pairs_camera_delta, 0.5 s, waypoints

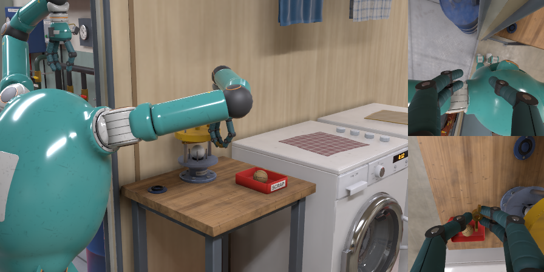R 64 24 1782, 1 96 27, -68 -19 71, 11, tips 0 -14 144, 12 14 146, -12 13 146. L -477 -233 1722, 0 97 26, 82 15 -55, 46, tips 0 32 145, 12 -31 147, -12 -31 147. Base. Camera 672, 0 -97 -26

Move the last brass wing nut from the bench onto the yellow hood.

R: position x=-80 y=-76 z=+52 rotation rx=+0.3 ry=-0.4 rz=+0.2 grip=-11 thumb thumb_x=+0 thumb_y=+5 thumb_z=-2 index index_x=+0 index_y=-4 index_z=-2 middle middle_x=+0 middle_y=-4 middle_z=-2 | L: position x=-1 y=+0 z=+0 rotation rx=+0.0 ry=+0.1 rz=-0.1 thumb thumb_x=+0 thumb_y=+0 thumb_z=+1 index index_x=+0 index_y=+0 index_z=+0 middle middle_x=+0 middle_y=+0 middle_z=+0 | base forward=+0 left=+0 turn_left=+0.0
